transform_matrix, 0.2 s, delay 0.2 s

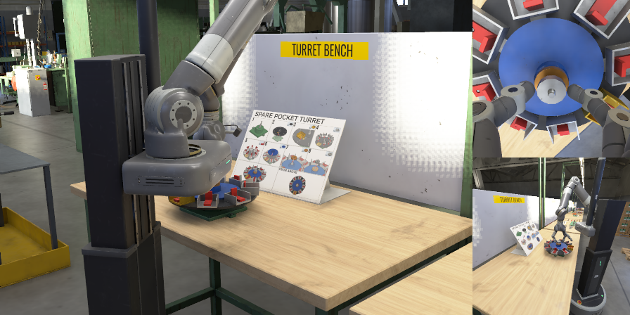R 26 400 986, 0 0 -100, -8 -100 0, 43, tips 0 -34 176, 30 125 157, 0 32 178, -30 124 157. Base. Camera 547 -1275 1450, -25 94 -23, 97 25 -3
matrix: 0.997 -0.076 -0.001 0.026 -0.076 -0.997 -0.001 0.400 -0.001 0.001 -1.000 0.986; gripper: 0.043; thumb: 0.000 -0.034 0.176; index: 0.030 0.125 0.157; middle: 0.000 0.032 0.178; ring: -0.030 0.124 0.157
base: 0.000 0.000 0.000

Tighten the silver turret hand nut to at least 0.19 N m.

matrix: 1.000 0.011 -0.001 0.026 0.011 -1.000 -0.002 0.401 -0.001 0.002 -1.000 0.986; gripper: 0.041; thumb: 0.000 -0.033 0.176; middle: 0.000 0.030 0.178
